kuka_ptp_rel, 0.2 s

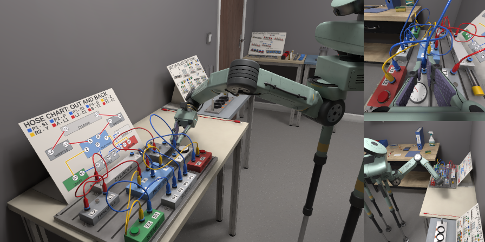R joints -20 116 116 103 -72 -112 39, 769 -7 104, 35 83 -43, 92 -39 0, 11. Torso joints 608. Base. Camera 743 890 579, 0 -92 -40, -100 1 -3

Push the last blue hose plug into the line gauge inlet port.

PTP_REL {A1 -0.44, A2 0.02, A3 0.14, A4 0.20, A5 0.25, A6 0.35, A7 0.05}
GRIP(0.0)
